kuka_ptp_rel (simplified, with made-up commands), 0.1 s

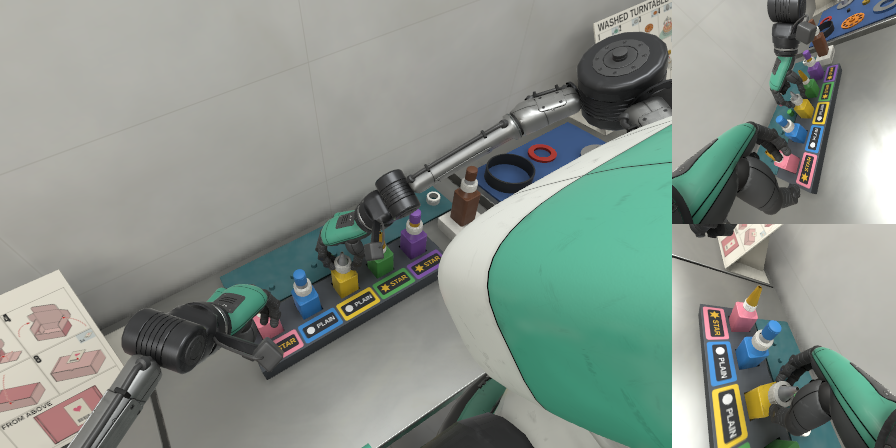R joints 108 32 -123 107 64 -32 48, 480 -4 123, 0 0 -100, 71 70 0, 27, tips 15 25 124, 24 67 125, 6 68 125, -10 41 57, -22 41 52. L joints 103 88 -102 137 84 -51 5, 372 197 215, 0 0 -100, -70 71 0, 40, tips 14 -20 124, 24 -74 125, 6 -75 126, -10 -40 66, -21 -39 60. Torso joints 285. Base. Camera 45 194 776, 61 -27 -74, -50 -86 -10

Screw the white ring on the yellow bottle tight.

R: PTP_REL {A1 -1.64, A2 -0.94, A3 2.00, A4 0.94, A5 -4.09, A6 -7.22, A7 10.25}
R: GRIP(13.0)
L: GRIP(39.3)
